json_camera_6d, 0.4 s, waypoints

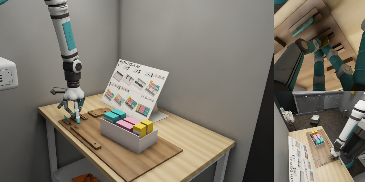R -316 118 1100, -5 95 32, 75 -18 64, 2, tips 0 -8 147, 109 -35 133, 7 8 150, -6 7 151, -111 -36 131. Base. Camera 518, 4 -95 -32
{"arm": {"position": [-0.316, 0.118, 1.100], "rotation": [-0.662, -0.269, 0.700, 0.748, -0.178, 0.639], "gripper": 0.002, "thumb": [0.000, -0.008, 0.147], "index": [0.109, -0.035, 0.133], "middle": [0.007, 0.008, 0.150], "ring": [-0.006, 0.007, 0.151], "little": [-0.111, -0.036, 0.131]}, "base": [0.000, 0.000, 0.000]}

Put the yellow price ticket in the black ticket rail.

{"arm": {"position": [-0.316, 0.116, 1.099], "rotation": [-0.662, -0.269, 0.700, 0.748, -0.178, 0.639], "gripper": 0.000, "thumb": [0.000, -0.002, 0.143], "index": [0.102, -0.033, 0.138], "middle": [0.002, 0.002, 0.143], "ring": [-0.001, 0.002, 0.143], "little": [-0.102, -0.033, 0.138]}, "base": [0.000, 0.000, 0.000]}
